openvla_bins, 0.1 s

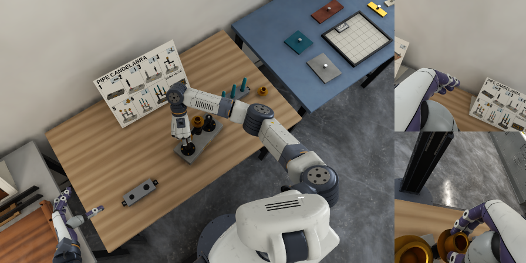R -49 20 1283, 2 36 93, 10 93 -36, 22, tips 15 27 124, 25 63 126, 7 64 125, -9 41 57, -21 41 53. L -342 206 895, 39 -53 76, 90 41 -17, 96, tips 15 12 123, 21 -106 124, 4 -106 125, -13 -107 122, -28 -104 102. Base. Camera 1435, -2 -35 -93

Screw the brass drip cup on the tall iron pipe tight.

128 128 128 128 134 143 18 128 127 128 128 129 129 128 129 129 128 128 128 128 128 128 128 128 128 128 128 128 255 128 128 128 128 128 128 128 128 128 128 128 128 128 128 128 128 128 128
